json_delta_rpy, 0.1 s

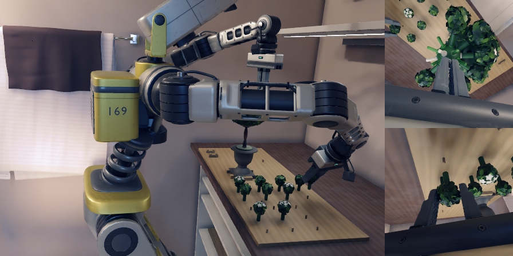R 537 -97 868, -8 57 -82, -99 -14 -1, 33. L 427 74 1122, 0 0 -100, -39 92 0, 4. Base. Camera -163 -886 1255, 33 91 -25, 94 -33 6

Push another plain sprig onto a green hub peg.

{"right": {"position": {"x": -7.4, "y": 3.1, "z": 15.6}, "rotation": {"roll": 2.4, "pitch": -2.2, "yaw": 1.5}, "grip": 0.29}, "left": {"grip": 0.00}}
